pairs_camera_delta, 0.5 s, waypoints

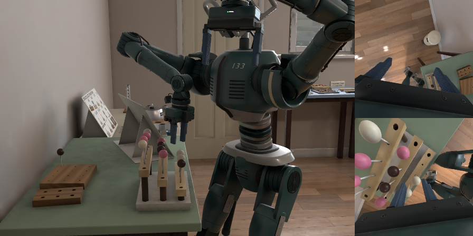R 2 78 1432, -7 97 24, 69 -13 72, 40. L 122 -134 909, -9 100 2, -88 -9 46, 110. Base. Camera 567, -2 -98 -21

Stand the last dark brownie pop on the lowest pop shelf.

R: position x=-84 y=-83 z=+15 rotation rx=+0.4 ry=+0.0 rz=-0.3 | L: position x=+0 y=+0 z=+0 rotation rx=-0.1 ry=+0.4 rz=-0.1 | base forward=+1 left=+0 turn_left=+0.0
